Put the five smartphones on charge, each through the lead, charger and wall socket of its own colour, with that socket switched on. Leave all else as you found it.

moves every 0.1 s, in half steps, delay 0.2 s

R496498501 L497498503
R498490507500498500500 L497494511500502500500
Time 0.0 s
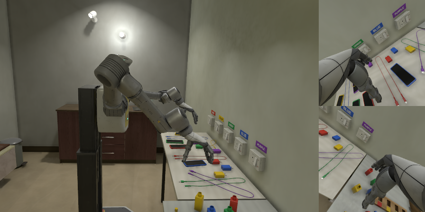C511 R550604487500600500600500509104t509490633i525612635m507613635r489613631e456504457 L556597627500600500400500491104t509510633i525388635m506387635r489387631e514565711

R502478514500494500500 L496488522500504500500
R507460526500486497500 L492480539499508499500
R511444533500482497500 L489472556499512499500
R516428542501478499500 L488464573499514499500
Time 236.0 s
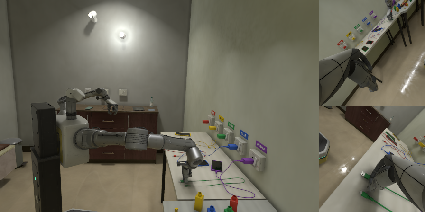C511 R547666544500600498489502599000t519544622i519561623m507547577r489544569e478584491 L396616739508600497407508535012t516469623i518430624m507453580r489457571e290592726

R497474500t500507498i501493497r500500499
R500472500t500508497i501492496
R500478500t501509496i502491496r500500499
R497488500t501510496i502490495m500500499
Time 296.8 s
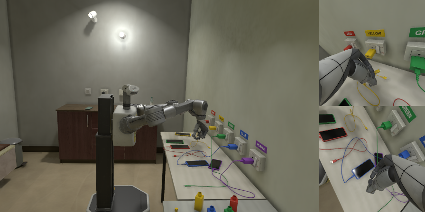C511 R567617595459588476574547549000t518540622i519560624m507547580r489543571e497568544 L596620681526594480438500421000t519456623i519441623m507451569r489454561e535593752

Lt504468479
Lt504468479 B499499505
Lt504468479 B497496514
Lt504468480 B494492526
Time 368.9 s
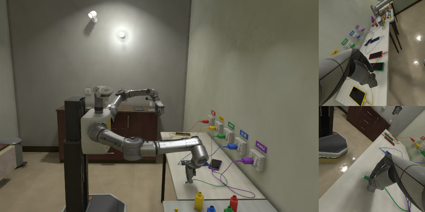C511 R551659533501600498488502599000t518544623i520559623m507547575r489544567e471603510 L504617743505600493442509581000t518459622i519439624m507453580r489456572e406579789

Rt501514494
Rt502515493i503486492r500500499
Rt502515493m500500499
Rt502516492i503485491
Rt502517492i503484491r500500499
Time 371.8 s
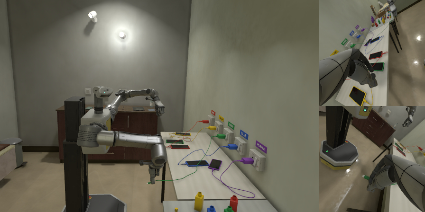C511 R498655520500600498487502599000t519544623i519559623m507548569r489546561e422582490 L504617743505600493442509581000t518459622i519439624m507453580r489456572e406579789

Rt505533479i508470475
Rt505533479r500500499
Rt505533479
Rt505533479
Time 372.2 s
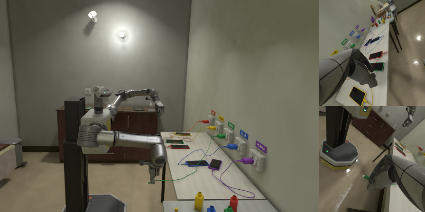C511 R498655520500600498487502599000t519545623i519559623m507549568r489547561e422582490 L504617743505600493442509581000t518459622i519439624m507453580r489456572e406579789

Rt505533479
Rt505533479
Rt505532479
R500490503t505532479 L506504500503496503500
R503468506500504500500t505532479 L523516495510490508500
R512442516499516501500t505533479 L544532490519482515500
R525416531498530504500t505532479 L570550485527472527500
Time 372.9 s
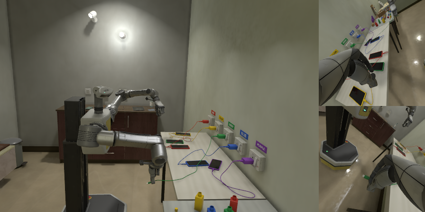C511 R499654521500600498488502599000t519545623i519559623m507549568r489547560e422581490 L505618743503600495440506580000t518459622i519439624m507453580r489456572e409580789

R539402546500540506500t505532479 L587564483534464534500
R547400558500544506500t505532479 L597570482534460537500
R552410569500546506500t505532479 L592566482531462537500e648518431
R555424582500546506500t505532479 L577556487524468532500e624512428
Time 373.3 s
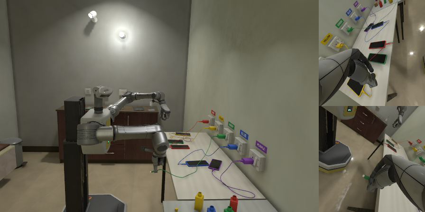C511 R505636528496600497511503599000t519545623i519559623m507549568r489547560e423580491 L520629741481597512426478564000t518459622i519439624m507453580r489456572e436585782

R559440592501546504500t505532479e559506511 L551538491517478522500
R561454601501548504500t505532479e567510515 L523518495509490510500
R563468608503548503500t504532479e578514521
R564482609503546503500t504532479e585518526 L497498503
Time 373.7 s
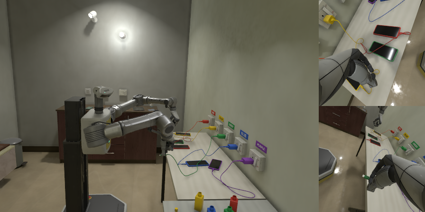C511 R518621546491600499543505590000t519545623i519559623m507549568r489547560e435581493 L534639738457588520423453543000t518459622i519439624m507453580r489456572e454587771

R565490611503546503500t504532479i508469474e590514534
R564496612504548504500t504532479
R559500613506548503500t504532479
R551500616504546502500t504532479
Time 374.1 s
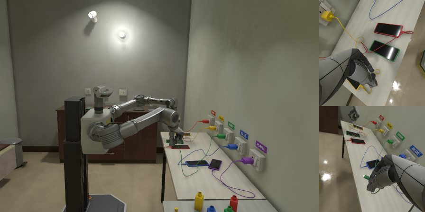C511 R531618569487599504571507570000t519545623i519559623m507549568r489547560e453584500 L534639739457588520423453543000t518459622i519439624m507453580r489456572e455587771

R541502620504546502500t504532479
R532502622504546502500t504532479
R523502624504546502500t504532479e581500575
R512502627504546502500t504532479e579496585
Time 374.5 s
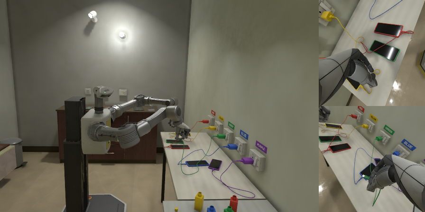C511 R542618594486598512590508542000t519545623i519559623m507549568r489547560e471585513 L534639739457588520423453543000t518459622i519439624m507453580r489456572e454587771

R502500628506548500500t504532479e575494592
R492502628506548500500t504532479e571492603
R484500625506546500500t504532479e564486609
R475500625506546500500t504532479
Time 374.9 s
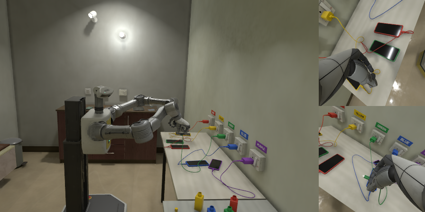C511 R544618621490598520599509510000t519545623i519559623m507549568r489547560e486583532 L534639739457588520423453543000t518459622i519439624m507453580r489456572e454587771

R471500623507546499500t504532479
R468500623507546499500t504532479
R467498622507546499500t504532479
R465498623506546497500t504532479e519480647
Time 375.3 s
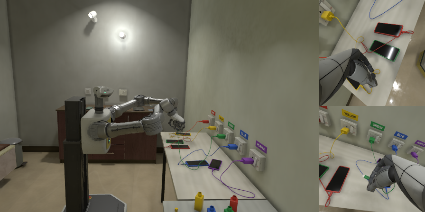C511 R540618648497596526597509476000t519545623i519559623m507549568r489547560e497580557 L534639739457588520423453543000t518459622i519439624m507453580r489456572e454587771

R465500623506548497500t504532479e508480652
R464498621506546497500t504532479e489466655
R468500610506542497500t504532479e476464643
R473498592506536497500t504532479e467464624
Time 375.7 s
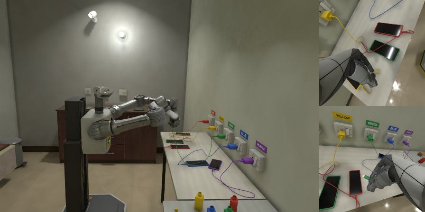C511 R533618675507595529583510445000t519545623i519559623m507549568r489547560e498574590 L534639739457588520423453543000t518459622i519439624m507453580r489456572e454586771

R481498563504526499500t504532479e469470588
R490496528503512497500t504532479e482484543
Rt504532480
Rt504532480
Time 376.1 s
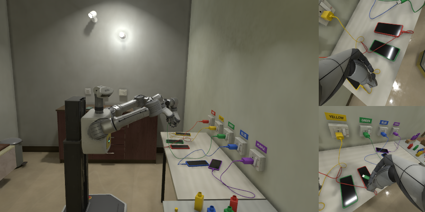C511 R529618693516594529568511428000t519545623i519559623m507549568r489547560e492568608 L534639739457588520423453543000t518459622i519439624m507453580r489456572e454586771

Rt504532480
Rt504532480
Rt504532480
Rt504532480
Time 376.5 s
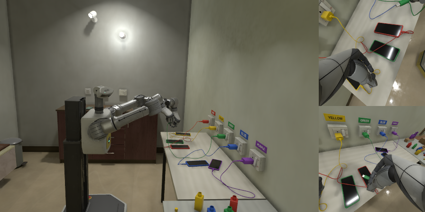C511 R529618693516594530568511428000t519545623i519559623m507549568r489547560e492568608 L534639739457588520423453543000t518459622i519439624m507453580r489456572e454586771

Rt504532480
Rt504532480 L497496497
Rt504532480
Rt504532480
Rt504532480
Rt504532480
Rt504532480
Rt504532480 B500501499
Rt504532480 B498504497
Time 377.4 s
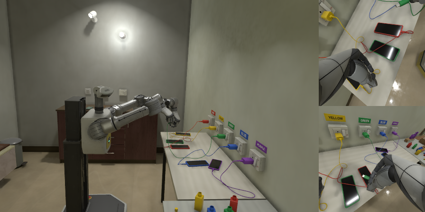C511 R529618693516594530568511428000t519545623i519559623m507549568r489547560e492568608 L534639739457588520423453543000t518459622i519439624m507453580r489456572e454586771

Rt504532480 L499498499 B496509492
Rt504532480 B493515487
Rt504532480 B491521482
Rt504532480 B488526478
